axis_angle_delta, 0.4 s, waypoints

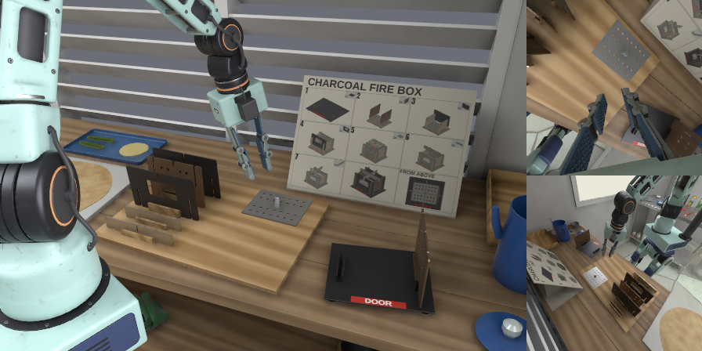R 498 98 1003, 19 -9 -98, 95 -24 21, 30. Base. Camera -77 -544 1482, 58 63 -51, 72 -69 -4

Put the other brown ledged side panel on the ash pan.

position: -4.5 15.7 0.4; rotation: -0.71 0.23 0.67 25.3
base: 0.0 0.0 0.0
